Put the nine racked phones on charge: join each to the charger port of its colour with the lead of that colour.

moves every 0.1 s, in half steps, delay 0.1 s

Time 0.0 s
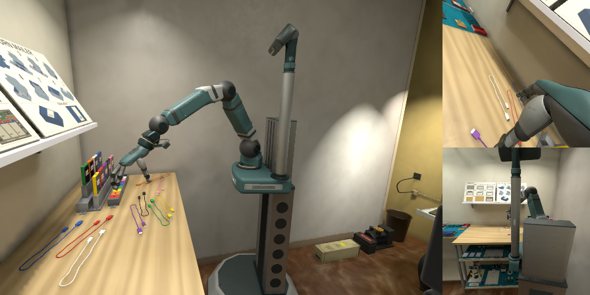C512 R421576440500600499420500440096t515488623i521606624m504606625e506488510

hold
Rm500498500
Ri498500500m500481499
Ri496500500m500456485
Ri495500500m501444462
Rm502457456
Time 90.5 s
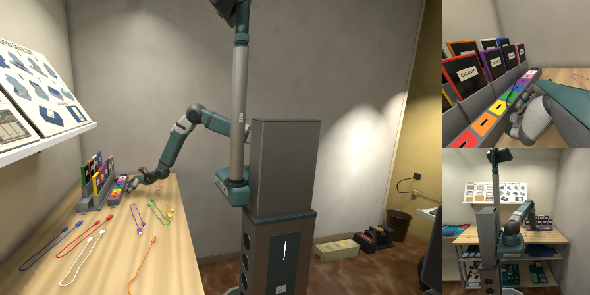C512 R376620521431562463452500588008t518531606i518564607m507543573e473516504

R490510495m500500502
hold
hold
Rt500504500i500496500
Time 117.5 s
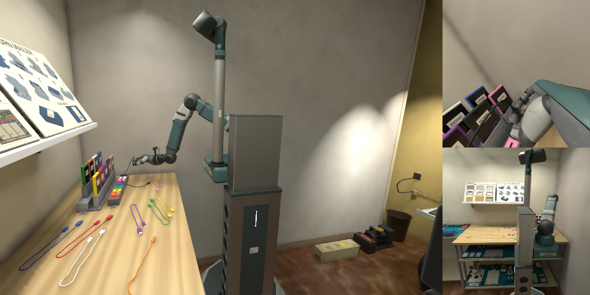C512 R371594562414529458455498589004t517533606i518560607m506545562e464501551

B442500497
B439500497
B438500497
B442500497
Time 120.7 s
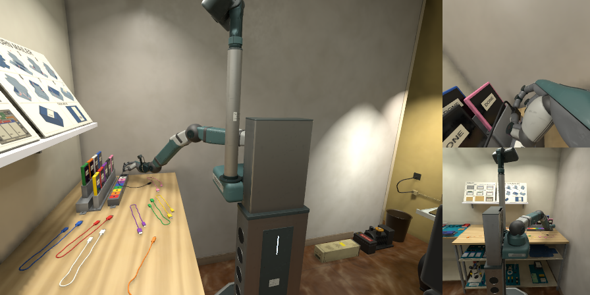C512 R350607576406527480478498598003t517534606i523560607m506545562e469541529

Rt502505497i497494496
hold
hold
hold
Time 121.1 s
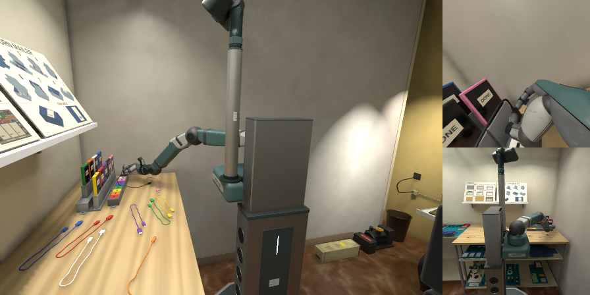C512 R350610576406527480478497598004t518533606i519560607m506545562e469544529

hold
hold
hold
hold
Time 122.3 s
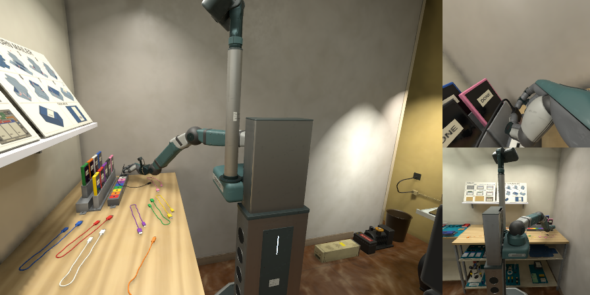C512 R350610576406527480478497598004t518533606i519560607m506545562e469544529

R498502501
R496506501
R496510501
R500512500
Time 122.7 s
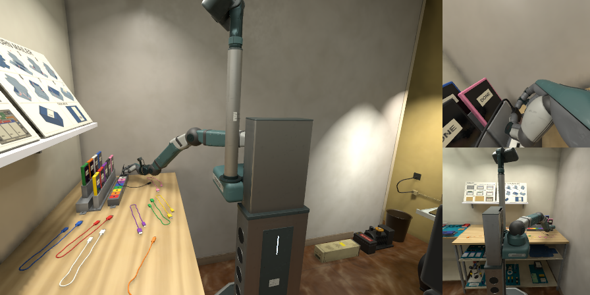C512 R350611576406527480478497598004t518533606i519560607m506545562e469546529

R500514500
R500512500
R499516498
R499518498t500508497i501492496
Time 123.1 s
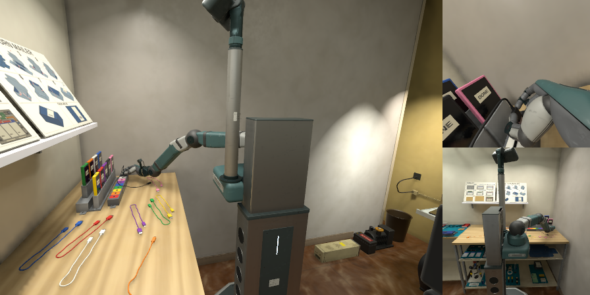C512 R350613576406526480478497598004t519533606i519560607m506545562e469549529

R502516499t500510496i501491495
R504510499t499511495i501489494
R503506501t500513494i502488494
R499506503t500514493i503487493
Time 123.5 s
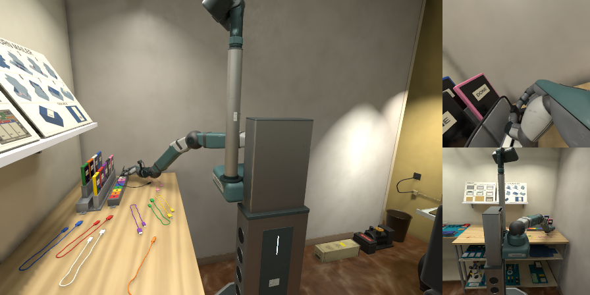C512 R350614576406526480478497598004t520533606i518560607m506545562e469550529

R498506501
R496504500t499514493
R498504501
hold
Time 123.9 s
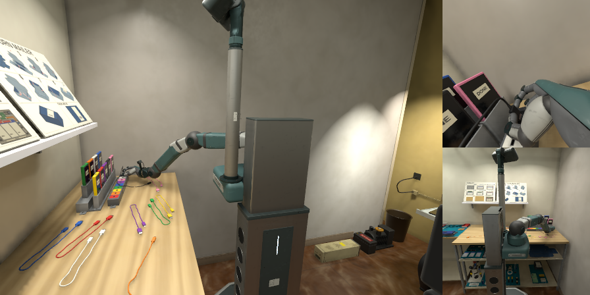C512 R349614575406527479478497597004t519533606i523559607m506545562e469550529

hold
R501504502
hold
hold
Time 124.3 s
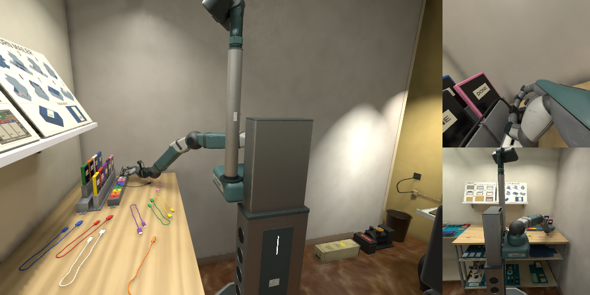C512 R350614576406527479478497597004t519533607i523559607m506545562e469550529

hold
R500508504t501521488i499483488
R500512504t501522487i499482487
R501514504
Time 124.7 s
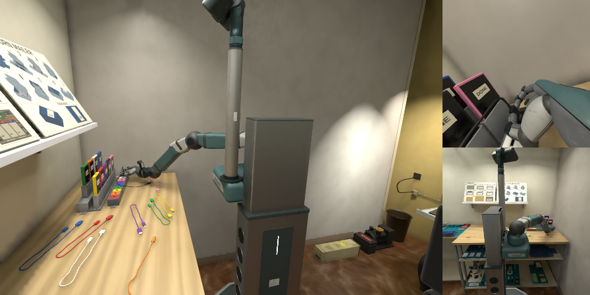C512 R350614576406526480478497598004t519533607i521559607m506545562e469550529

R503514501t501523486
R503514501
R500514504
R499514503
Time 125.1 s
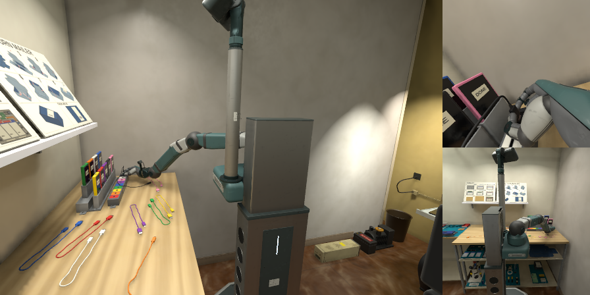C512 R350615576406526480478497598004t520533607i519559607m506545562e469551529

R498514501
hold
R501512502
hold
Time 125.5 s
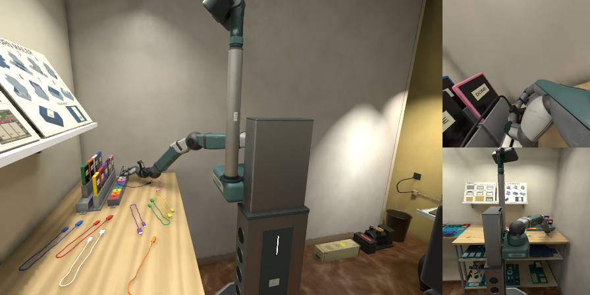C512 R350615576406526480478497598004t520533607i519559607m506545562e469551529

hold
hold
R500506500
R500502500t500518490i502485491
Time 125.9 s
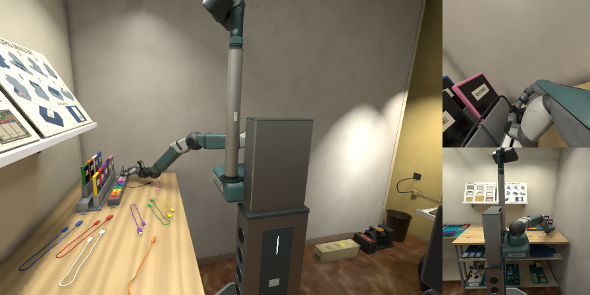C512 R350615576406527480478497598004t520533607i519559607m506545562e469551529

R500500500t500506497i501494497
Rt500499500i500501500
Rt500497500i499503500
Rt500496500i499504500
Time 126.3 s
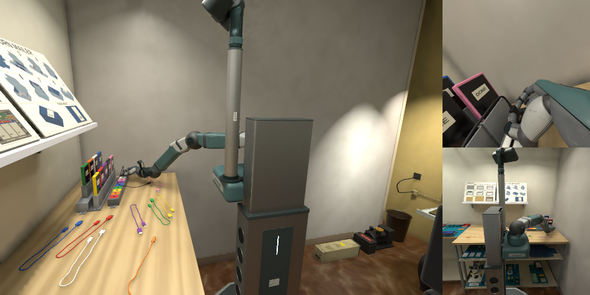C512 R350614576406527480478497598006t520531607i519560607m506545562e469550529

Rt500497501i500502500
Rt500499500i500501500
hold
hold
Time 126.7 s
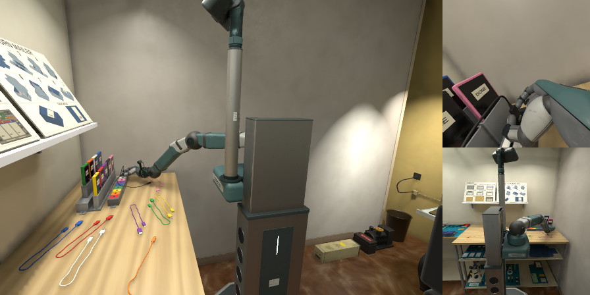C512 R350615576406527480478497598010t520529607i519562607m506545562e469550529

hold
R500490500
R500480500
R499474498t499500500i500501500m500499504
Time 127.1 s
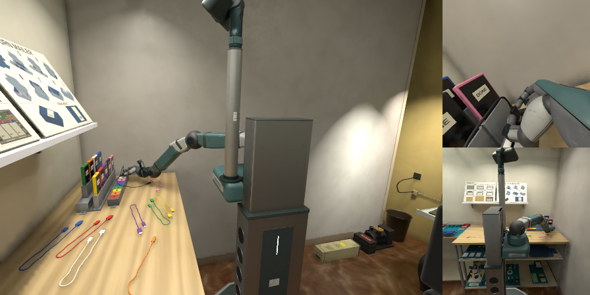C512 R349613576406527480478497598010t520529607i519562607m506545562e469550529

R499476498t498501499i499501500m500499506
Rt498501500
Rm500500506
Rt499500500m500500506
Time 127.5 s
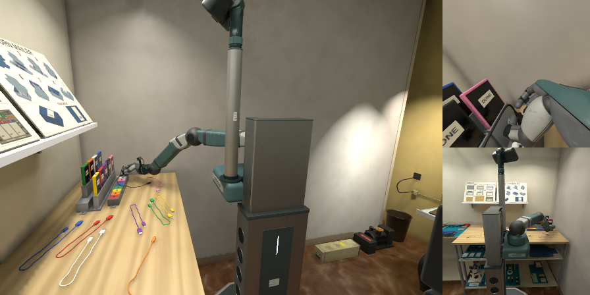C512 R349609576406527479478497598009t518530607i518563607m506544569e469545529

Rt499505500i500496501m500500506
R500500500
Ri501495501
Rt500503500i501495500
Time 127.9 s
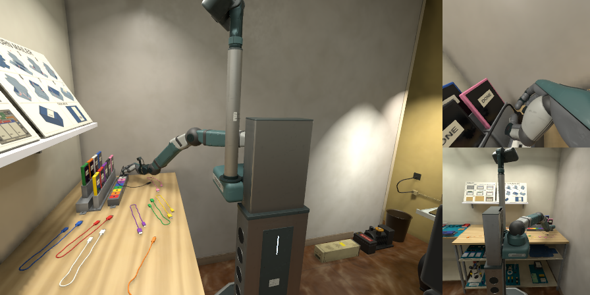C512 R349610576406527479478497598004t517533607i518560608m506544574e469546529

Ri501494500
Rt500497500i500494500
Ri500494499
Rt501503497i501496497m500500499
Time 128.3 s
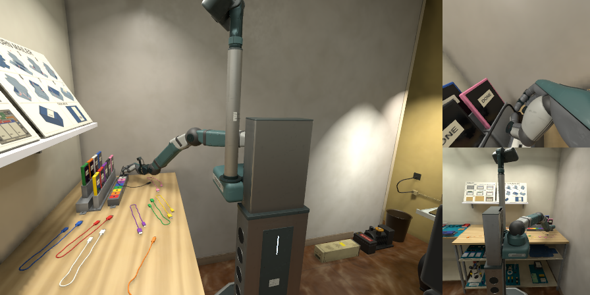C512 R349610576406527479478497598000t518534607i519554609m506544575e469546529

Rt501512494i502491493m500500497
Rt500504500i501496499m500499500
Rt499500502i499500502m500500501
R502500499t500505498i500495498m500499500
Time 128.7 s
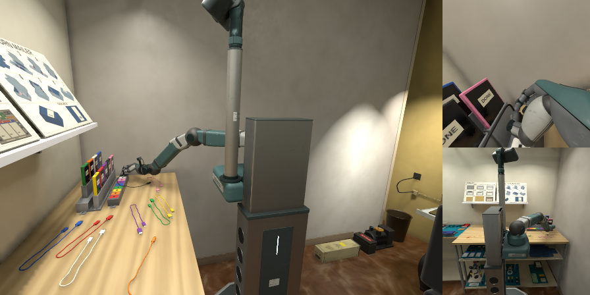C512 R349610576406527479478497598000t518537606i520550607m506543573e469546529

R502506499t501515492i502487491m500500497
R500514500t502518489i503485488
R500520500t502515492i503487491m500500497
R502526499t502516491i503486490m500500497
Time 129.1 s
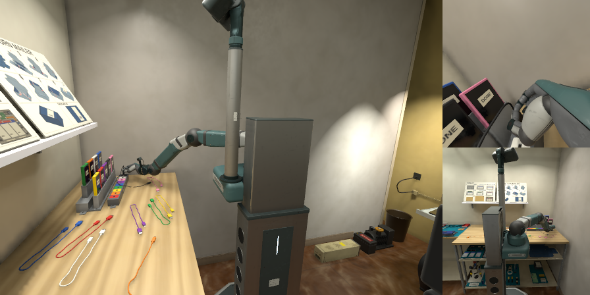C512 R349610576406526480478497598000t518539605i520549606m506543571e469546529

R500532500t502517490i503485489m500500497
R500538500t502518489i503484488m500500497
R500536500m500500497
R502534499m500500497
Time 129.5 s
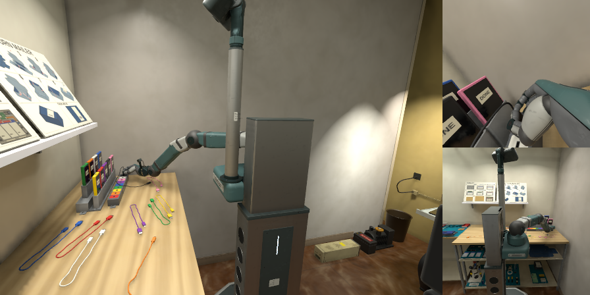C512 R349612576406526480478497597000t519539605i520548606m507543568e469549529

Rm500500497
hold
Rm500501498
hold
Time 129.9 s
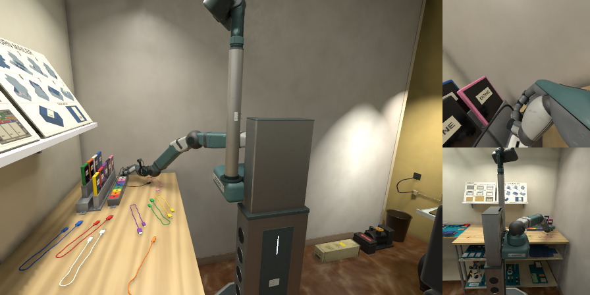C512 R349612576406526480478497597000t519539605i520548606m507544564e469550529

hold
R502520499t502519489m500501499
R500510500
R500500500499500498500i503484488
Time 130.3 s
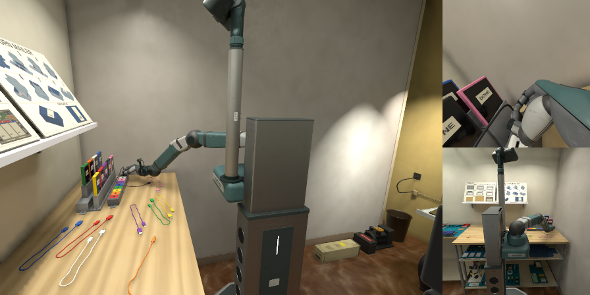C512 R349612576406526479478497598000t519539605i520548606m507545563e469549529

R500494500t502518489
Rt501512493i502491493m500499502
R499496498t500500499i500505499m500498507
Rt499491501i498515501m500499507
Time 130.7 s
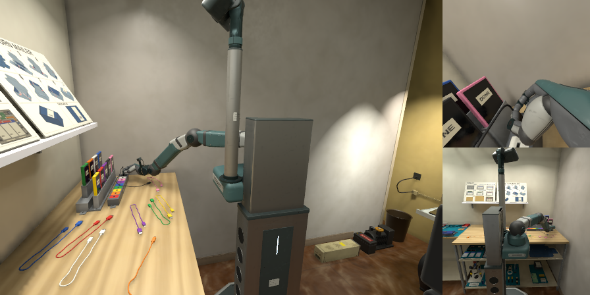C512 R349611576406527479478498598000t518539606i519551607m507544565e469547529

R500498500t500489502i498515500
Rt500489503i498513501m500500506
Rt500495500i499505500
Rt500499499i500500501
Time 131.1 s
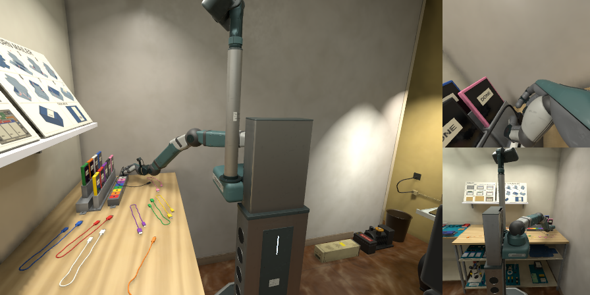C512 R349611576406527479478498598011t518529608i518566608m507543572e469547529

R504498500t499497499i499502500
R521488505500502500500
R540476509500504500500i500503500
R552466508501504497500t500499500i500501500
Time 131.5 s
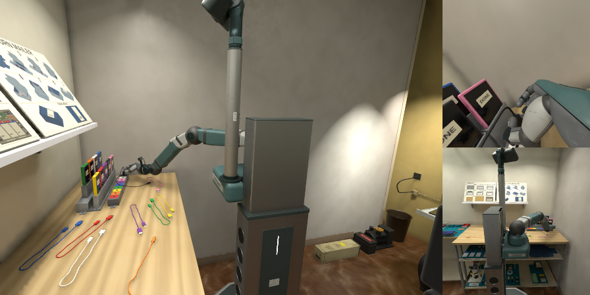C512 R352609577406527480479498598015t517526606i517568608m507543574e469544529

R556458503506502493500i500499500
R560442490513498482500t501504499i501496499m500500499
R562428477519494472500t500501500i500499500m499500500
R561420469524490466500t501505498i501495498m500500499
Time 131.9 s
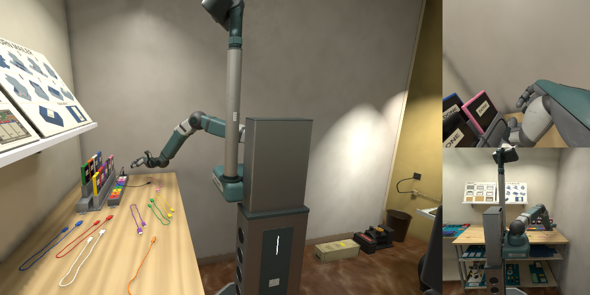C512 R367597576410539483478492597012t517528606i518566607m506543574e475518529

R560416465525488463500t500499500i499500500m500500501
R560416465526484461500t500503499i500496499m500500499
R559418463526482461500t500499501i500502501m500500501
R555430465525480459500
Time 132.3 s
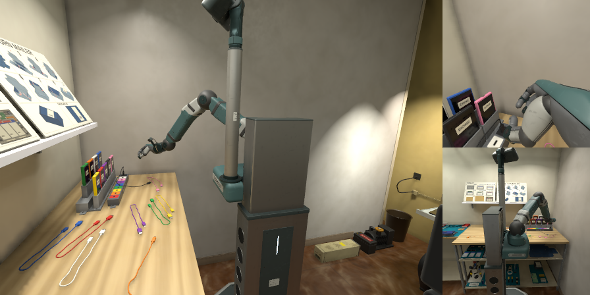C512 R379582570423562484466482592010t517529605i518564607m506543573e485498524

R551448466527476458500
R546476468527474458500
R538500471525472457500
R531528476523470457500
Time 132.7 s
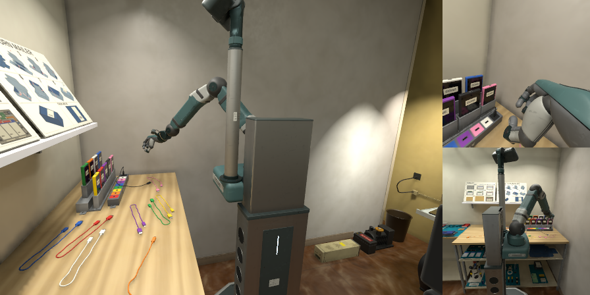C512 R392575563452587488442479579011t517528606i518566608m506543574e498483517

R525550480521468460500
R517570483520468463500
R513578484519468465500
R512582487518466468500
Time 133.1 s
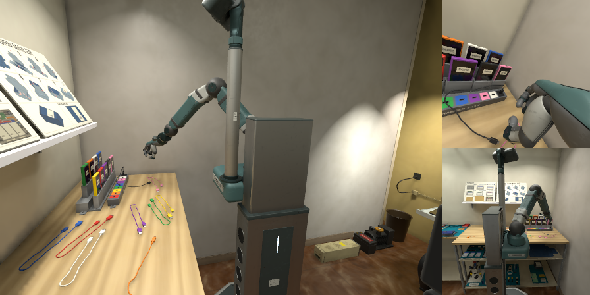C512 R397589559481598495420487559012t517528606i518566608m506543574e494486518

R513580489517468470500
R509570490512472474500
R507554491509478479500
R504528494505486490500
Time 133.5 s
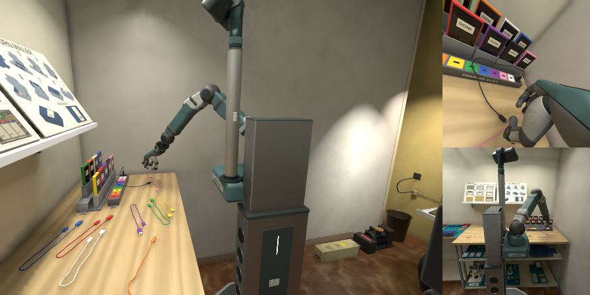C512 R400604557500600502408499540012t517528606i518566608m506543574e487493520

hold
R500500500500500500500
hold
hold
hold
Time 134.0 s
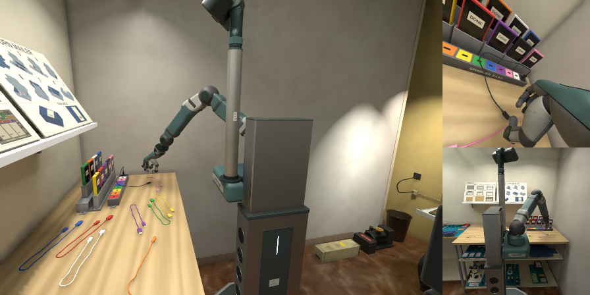C512 R400606557502600503408500538012t517528606i518566608m506543574e487494520

R518496519500504500500
R534494541500510500500
R552494560500514500500
R564494568500518500500
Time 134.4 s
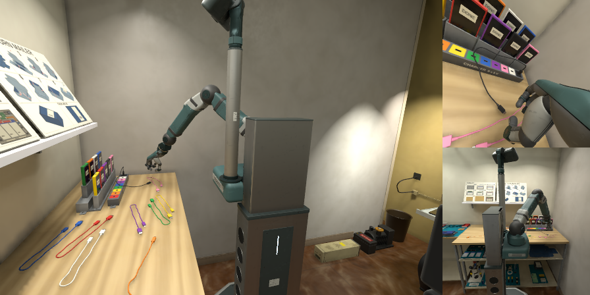C512 R407605565502600503410500544012t518528606i518566608m506543574e490492523

R569492572500520500500
R573492571500520500500
R577494570500520500500
R580492566500520500500
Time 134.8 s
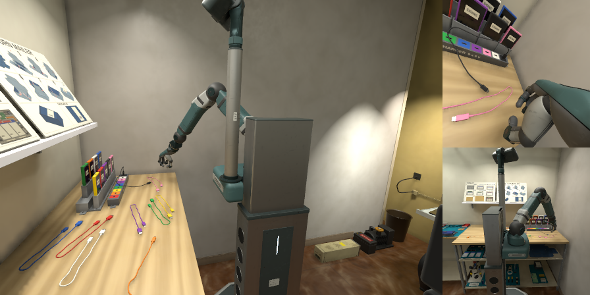C512 R422603579501600502418500557012t518528606i518566608m506543574e497488528

R583492563500520500500
R585492562500520500500
R585492558500520500500
R589492555500520500500
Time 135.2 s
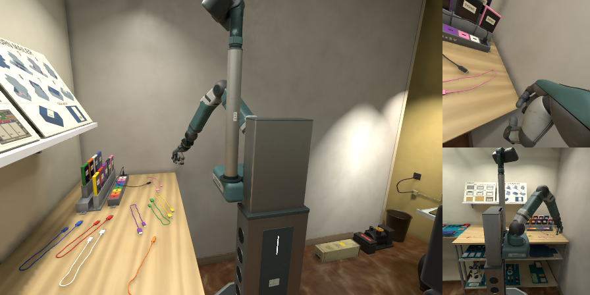C512 R437602590501600502426500567012t518528606i518566608m506543574e503485531

R592492551500520500500
R588492546500518500500
R575494536500516500500
R559496527500512500500
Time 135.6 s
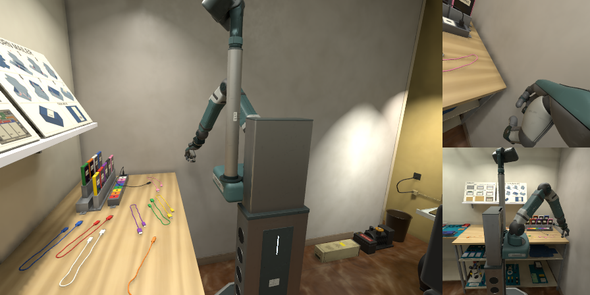C512 R455600600501600501436499577012t518528606i518566608m506543574e512482534

R536498517499506498500
R515500507499502498500
hold
hold
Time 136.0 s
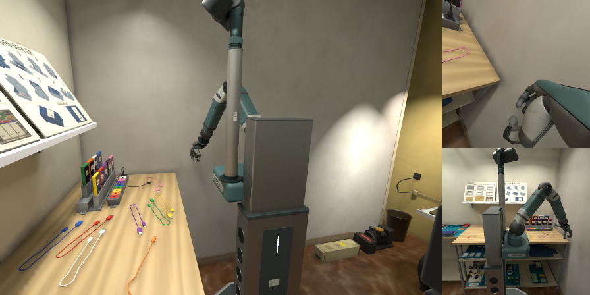C512 R461600603501600501440500580012t518528606i518566608m506543574e515481534

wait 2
B496500500
B483500500
B467500500
B456500500
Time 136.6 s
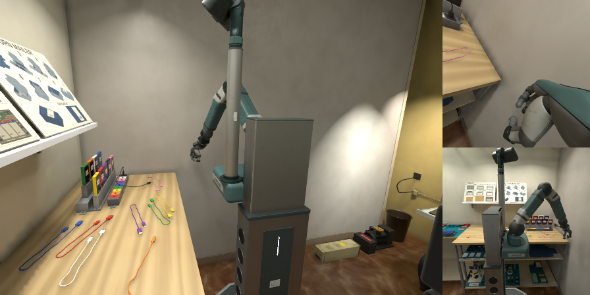C512 R462600601502600501440500580012t518528606i518566608m506543574e516481532

R500496496 B454500500
B462500500
B477500500
B492500502
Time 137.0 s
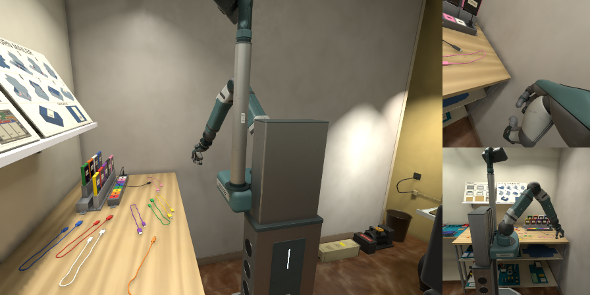C512 R467599582501600501440500580012t518528606i518566608m506543574e521481514

B500500511
B502500524
R499498496 B501500538
B500500550
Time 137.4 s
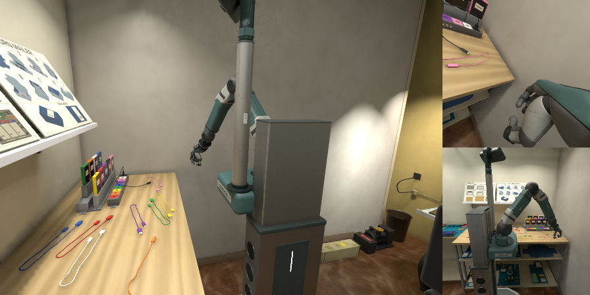C512 R461600577501600501436500577012t518528606i518566608m506543574e517481510

B499500559
R500500500 B500500567
B500500572
R498500498 B500500576
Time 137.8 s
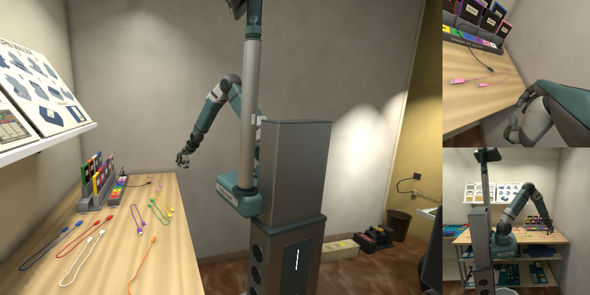C512 R441599557501600501423500564012t518528606i518566608m506543574e508481501

B500500575
B500500574
B500500569
B500500562
